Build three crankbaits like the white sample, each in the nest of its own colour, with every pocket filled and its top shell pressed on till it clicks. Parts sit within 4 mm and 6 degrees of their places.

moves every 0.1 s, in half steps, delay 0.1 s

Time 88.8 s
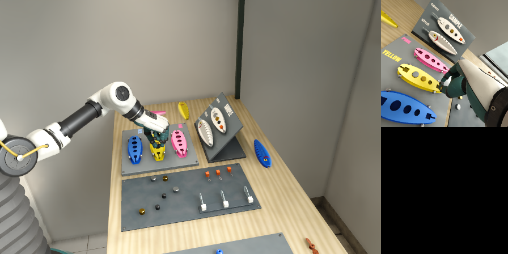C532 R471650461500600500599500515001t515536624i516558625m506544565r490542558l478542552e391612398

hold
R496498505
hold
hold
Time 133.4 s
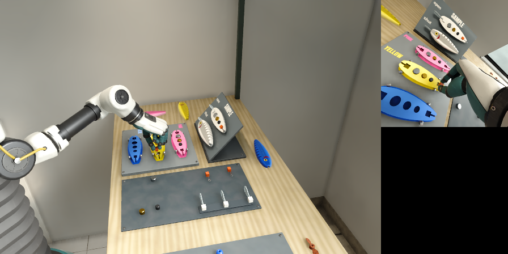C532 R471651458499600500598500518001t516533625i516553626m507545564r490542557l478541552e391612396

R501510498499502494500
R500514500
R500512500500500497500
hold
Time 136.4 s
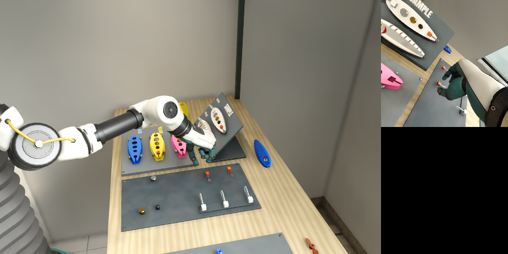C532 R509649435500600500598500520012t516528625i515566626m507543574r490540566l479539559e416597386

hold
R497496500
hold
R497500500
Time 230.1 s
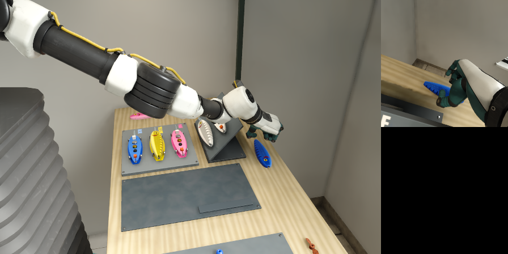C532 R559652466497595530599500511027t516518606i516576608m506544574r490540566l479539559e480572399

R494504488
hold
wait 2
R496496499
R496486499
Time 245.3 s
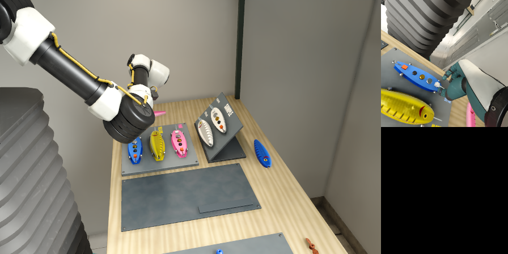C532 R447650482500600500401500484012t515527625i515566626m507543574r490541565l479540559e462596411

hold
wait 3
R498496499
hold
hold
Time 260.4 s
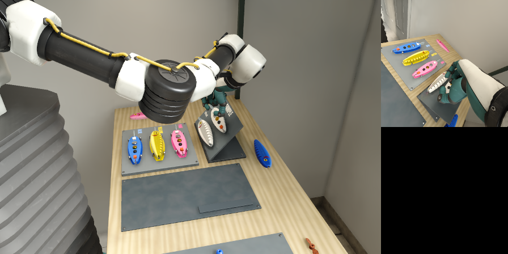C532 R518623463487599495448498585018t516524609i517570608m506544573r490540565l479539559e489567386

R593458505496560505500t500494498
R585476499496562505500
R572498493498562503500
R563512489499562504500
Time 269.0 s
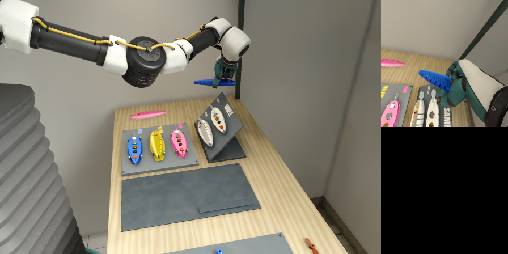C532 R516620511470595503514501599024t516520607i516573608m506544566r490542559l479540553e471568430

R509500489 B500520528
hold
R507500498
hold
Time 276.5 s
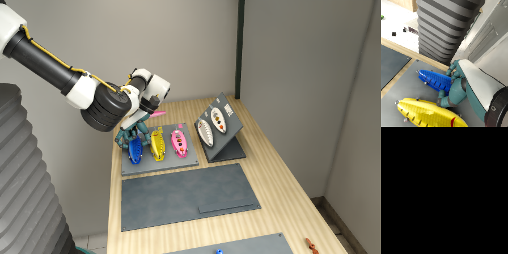C532 R450659467506595469402500481029t515517607i517576608m506545563r490543556l478542551e448591418

R499468504500502500500t502500500
R500466523502516497500t501500500m500499505r500500503l500498504
R499472546505530497500m500499506r500499504l500499503
R499484568509546495500t500501500m500500506r500498507l501498506
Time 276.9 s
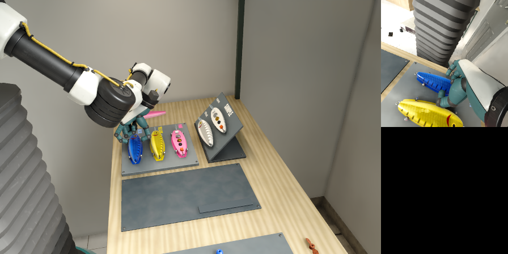C532 R450654471505595470400502491028t516517607i517576608m506544567r490542559l478540554e452587418

R501494582511556493500m500500506
R500498590512560492500m500499505r500500503l500500503
R500498590515560491500m500499504r500500502l500500502
R499498591515562491500r500500502l500500502
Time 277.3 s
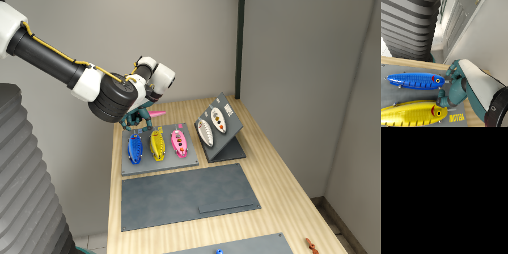C532 R450653486499597475403506525027t516518607i517576608m506544573r490541564l478540558e452587421

R500498590515562491500
R499500591513562490500r500499501
R499500588513560490500
R497498590515560491500
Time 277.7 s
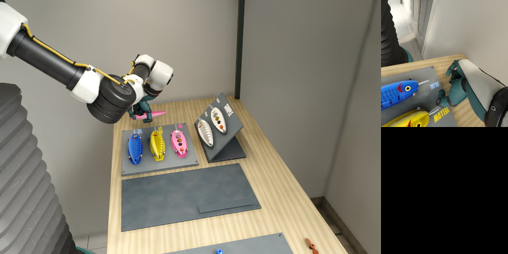C532 R450654504497599485423507563027t517518607i517576608m506543574r490540566l478539559e450589423

R497498590515562491500
R497498590513562490500
R497498587513560490500
R497498572512548492500
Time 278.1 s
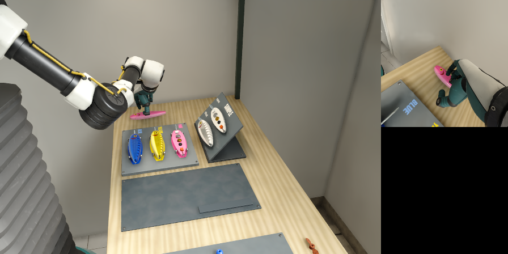C532 R450654522497600495456504590027t517518607i517576608m506543574r490540566l478539559e443596427

R496498553508536493500
R498498529504520495500
hold
hold
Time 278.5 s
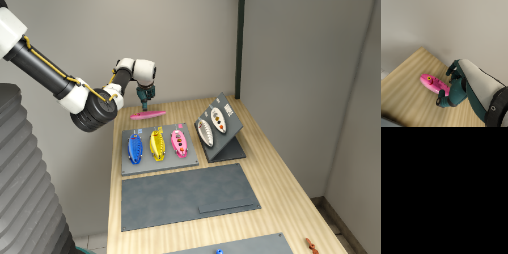C532 R449654532500600499476501597027t517518607i517576608m506543574r490540566l478539559e434602433

hold
hold
hold
R497518500t499498500i499503500
R497538500
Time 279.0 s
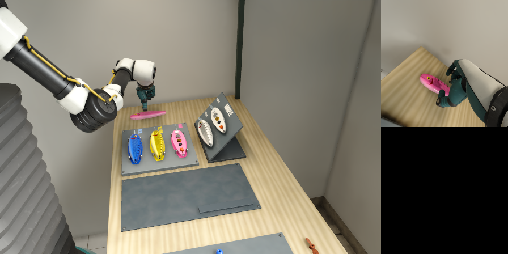C532 R449654532500600500476501597027t517518607i517576608m506543574r490540566l478539559e434602433

R498548499
R498540499t500499500
R498532499
R497522500
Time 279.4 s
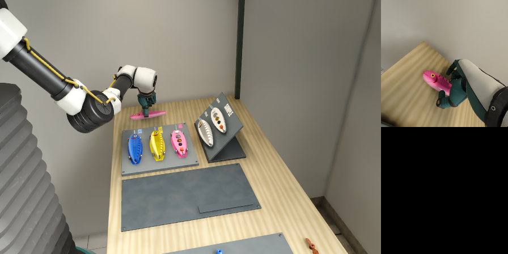C532 R449662532500600499476501597030t516516607i516579608m506543574r490540566l478539559e431604434

R498512499
hold
hold
Rt501505499i501495500
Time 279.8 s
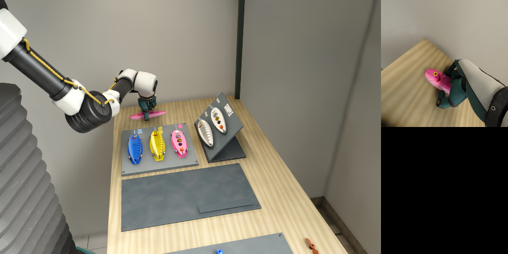C532 R449666532500600500476500597030t516516607i516579607m506543574r490540566l478539559e429605435

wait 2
Rt500502500
Rt500501500i500498500
Rt500503499i500496499m500500497r500501498l500500498
Rt500505499i501494499r500500497l501500497
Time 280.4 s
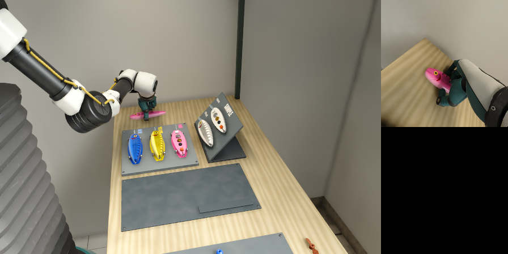C532 R449666532500600500476500597024t516520606i517575607m506543574r490540566l478539559e429605435

Rm500500497r500500497
R497490500t500505499i501494499m500500497r500500497l501501497
R497474500m500500497r500500497
R501454496503504500500t501506499m500500497r500500497l500500498
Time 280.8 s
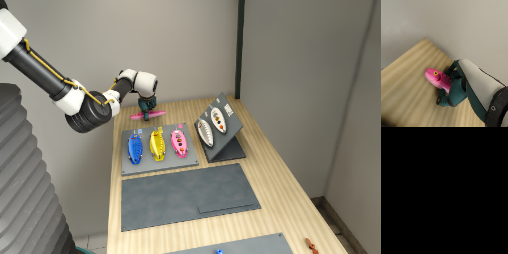C532 R449665532500600499476501597024t516520606i517574607m506543570r490540562l479540556e430604435

R507440488503512500500m500500497r500500497l500500498
R519444469500526500500
R533462449497542500500t500507498i500493498m500500497r500501497l500501498
R544480432499554502500
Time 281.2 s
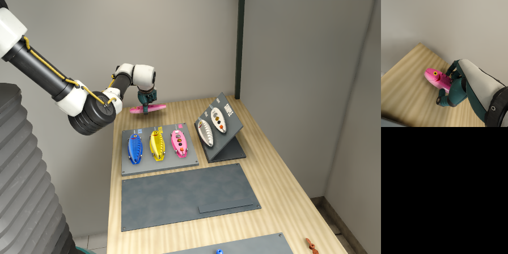C532 R451656529500600500484500599024t517520607i517573607m507543566r490540559l479540553e434603429

R546492429500560500500
R546494429500560500500m500501498r499501499l500501499
R546496429500560500500
R546496429500560500500
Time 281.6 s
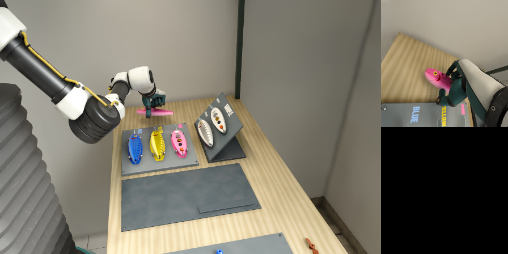C532 R461654516500600500523500597024t517520607i516573607m507544564r490541557l478541552e441598413

R546498429500562500500r500502499
R545498431500560500500
R546498429500562500500
R548496431500562500500
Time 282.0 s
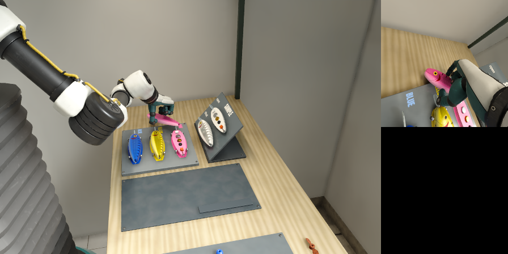C532 R470654502500600500560500580024t516520607i516573607m507544563r490543556l478542551e446590403

R548496431500562500500
R548496431498560499500
R545498431498558499500
R540498440500554500500
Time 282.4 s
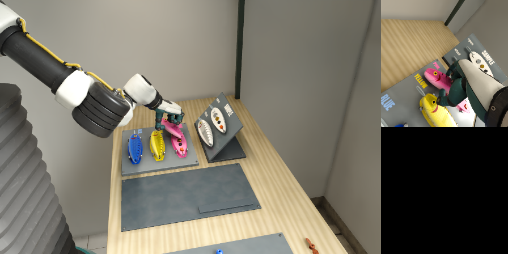C532 R480654488500600500587500549024t516520607i516573607m507544563r490543556l478542551e452581398

R532496454500542500500
R520496472498526499500
R508496486497512500500
hold
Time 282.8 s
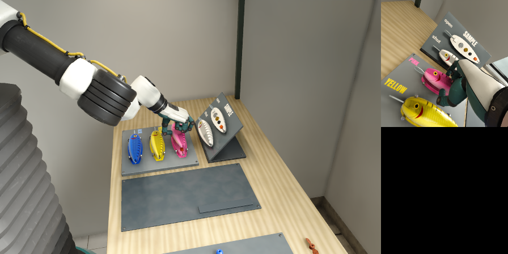C532 R488654477500600500598500520024t516520607i516573607m507544563r490543556l478542551e457574397

hold
hold
R497508500503500500500
R496518502504500501500
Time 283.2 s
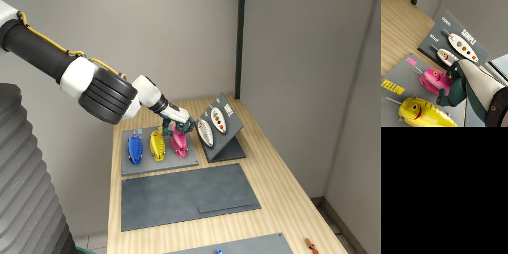C532 R488654477500600500598500520024t516520607i516573607m507544563r490543556l478542551e456575397

R494522501
R496516502503500500500
R497514500
R498512503
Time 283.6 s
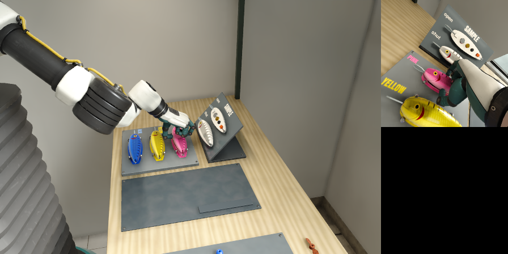C532 R487658477499600502598500520024t516520607i516573607m507544563r490543556l478542551e452581396

hold
hold
hold
Rt500504499i500497499
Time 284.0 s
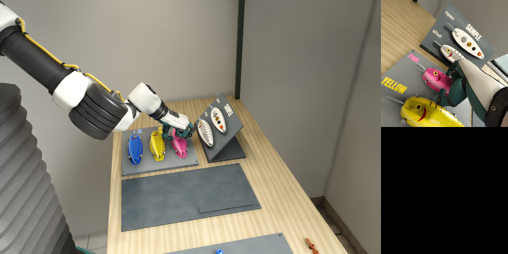C532 R487659477499600502598500520024t516520606i516574607m507544563r490543556l478542551e451582396

Rt501500500i500499500
Rt500498500i500502500
Rt499497500
Rt499498500
hold
R499486502
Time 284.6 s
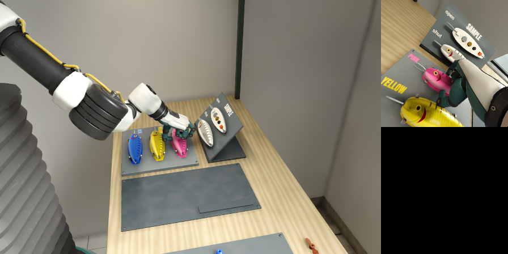C532 R487660477499600502598500520027t516518606i516576607m507544563r490543556l478542551e451583396

R500468500
R497452500m500500501r500499501l500500501
R493446499m500499506r500498504l501498503
R481456498r500499503l500499503
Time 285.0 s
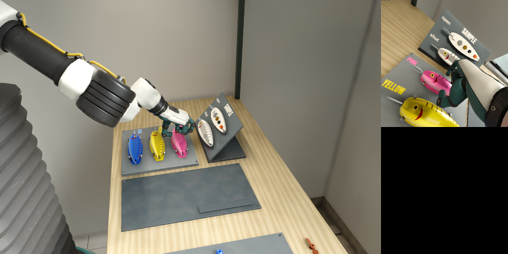C532 R487652477500600503598500520027t516518606i516576607m507544565r490542557l478541552e459569397

R470476496m500500506r500498506l501498505
R470490496m500500506r500499504l500499503
R481496498r500500504l500500503
Rm500500503r500500502l500500502
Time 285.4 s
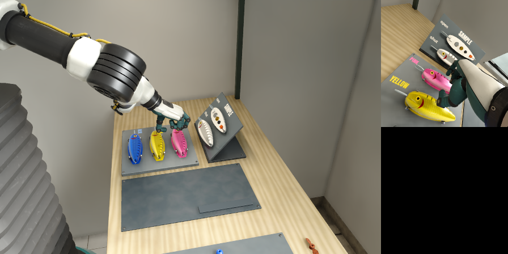C532 R483649476499600503598500520027t516518606i516576607m507543572r490541562l478539557e463562399

R499498502r500500502
Rm500500501r500500502
Ri500501501l501500501
Rt514508502i499508504m499500506r500500502
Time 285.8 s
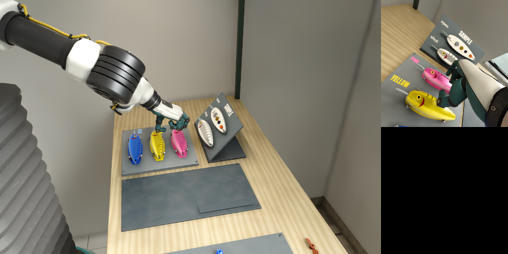C532 R482649476499600502598500520027t516518606i516576607m507543574r490541565l478539559e463563398

Rt538524502i501527509m498510531r500499516l501498505
Rt550545491i505552499m497553551r496524548l497506528
Rt539559476i507552489m498597529r490575548l488539544
Rt509561467i509537482m500597494r492597518l478576525
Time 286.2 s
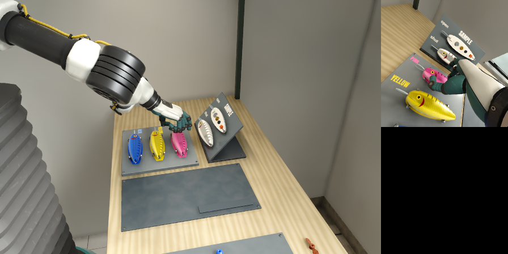C532 R482649476499600502598500520036t569559601i520626610m503594627r486564615l476546589e463563398

Rt489544474i506514490m501559476r496580483l484575497
Rt487524484i504506495m501512491r501529486l495541486
Rt493505497i498492509m500492506r501506495l499510492
Rt496486510i491463525m499452520r501479512l500493506
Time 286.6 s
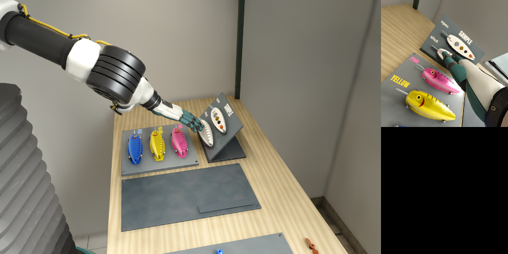C532 R483649476499600502598500520028t561602574i526642599m504647608r482639604l460617590e463563398

Rt488470515i490430528m500412499r504430511l507459514
Rt476459509i495421515m502413467r507407477l516428493
Rt467459497i499447502m503446453r507429451l516434465
Rt475470493i501476497r504471457l518468457
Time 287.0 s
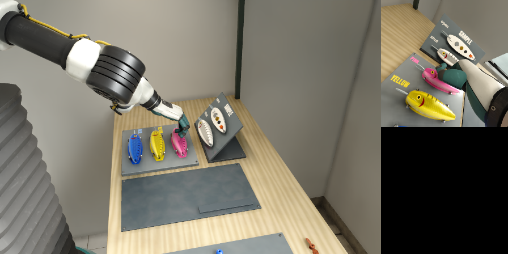C532 R482649476499600502598500520000t542569588i516565628m505552598r488552601l463552596e463563398

Rt486483497i500495499l506495474
Rt494494497i501497499m500499494r500499493l501500493
Rt498498498i500497499r500500495l500500498
R506498499499502492500t498498498i501495499r500501496
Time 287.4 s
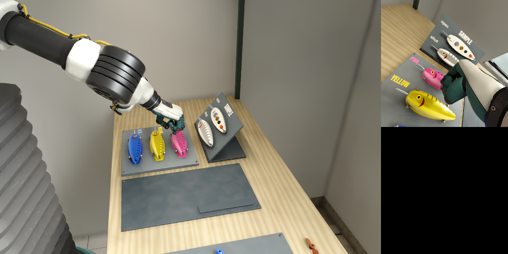C532 R482649476499600502598500520000t522545581i517552626m506544575r490540567l478539561e463563398

R512498497501502483500t499499499
R516500492502502476500
R517502491500500474500
R512512494499502482500
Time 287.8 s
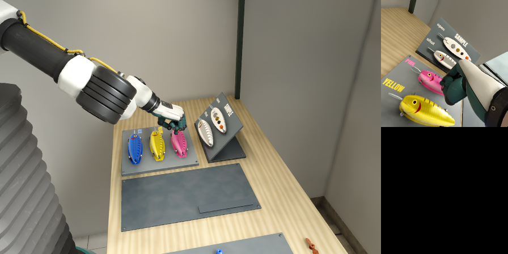C532 R486650475511599503598489518000t521544580i518547624m506544575r490540566l477539560e457572394

R504520498
R498524499
R498522496501500498500
R498528493i499502501
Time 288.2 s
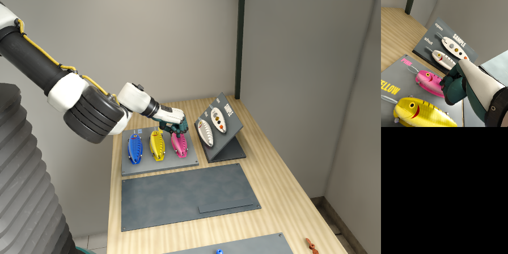C532 R487652475518598503597482518000t521544580i518546624m506544575r490540566l477539560e450582392

R499534492
R502536491i499502501
hold
hold
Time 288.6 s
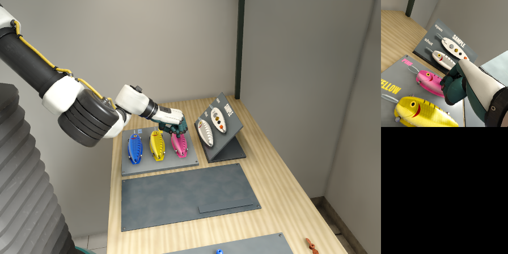C532 R487652475520598505596480518000t521544580i517547624m506544575r490540566l477539560e448584392

R502534491i499503501
hold
R502518494
R501490498
R481476498
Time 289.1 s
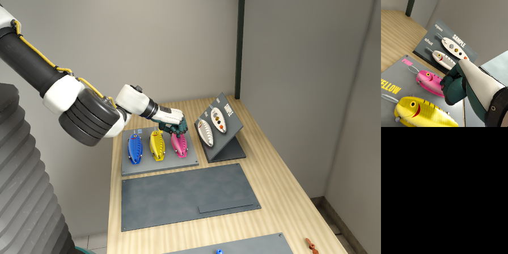C532 R487652475519598504596481518000t521544580i517547624m506544575r490540566l477539560e448584392

R444474494
R410482487i500499500
R400492484
R422506489
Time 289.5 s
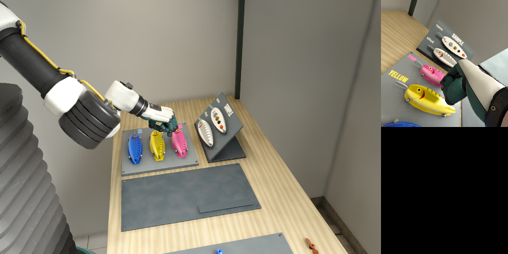C532 R474649472517598503597482518000t521544580i517549625m506544575r490540566l477539560e443587387

R457520493i500499500
R486528499
R498526499
R499526494
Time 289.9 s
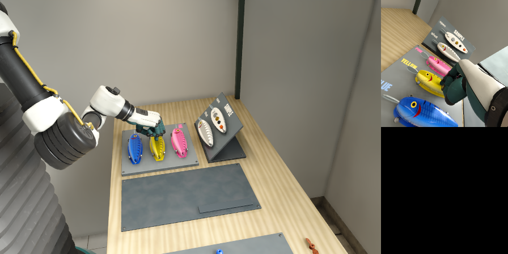C532 R468652471518598504597482518000t521544580i517547624m506544575r490540566l477539560e434594386

R499536492i500501500
R500538490498500503500
Ri500502501
R502538491
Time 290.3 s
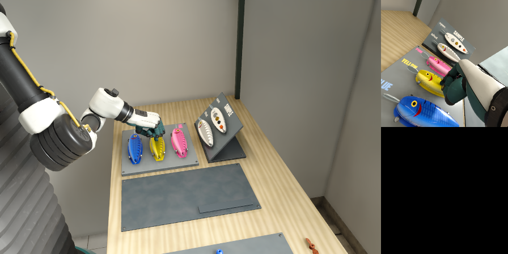C532 R468652471520598505596480518000t521544580i517547624m506544575r490540566l477539560e433594385

hold
hold
R501514498
R498490503
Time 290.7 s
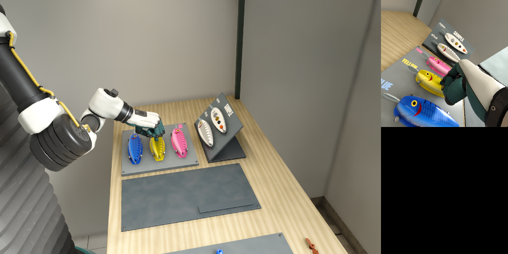C532 R468652471520598505596480518000t521544580i517549625m506544575r490540566l477539560e433594385

R476480501i500499500
R447474496
R419482486
R413492484i500499500
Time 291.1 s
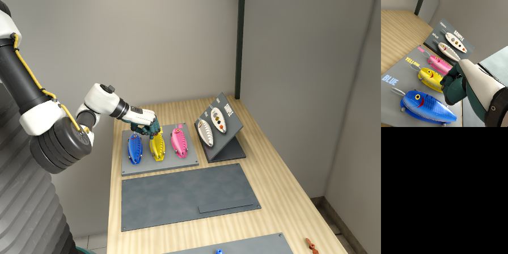C532 R460649470517598503597482518000t521544580i517548625m506544575r490540566l477539560e426598383

R429506489
R453516495
R477522497
R491524498
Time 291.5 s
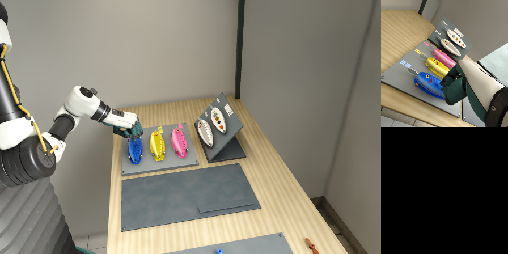C532 R449651468517598503597482518000t521544580i517547624m506544575r490540566l477539560e411604381

R498522496
R498528493
R497536490
R497542490i500503501
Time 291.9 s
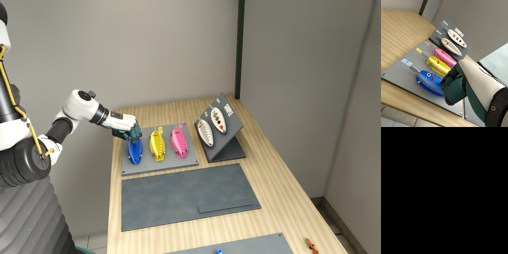C532 R449652467519598505596480518000t521544580i517546624m506544575r490540566l477539560e409604381

hold
R500542490i499503501
R502500504500500500500i499503501
hold
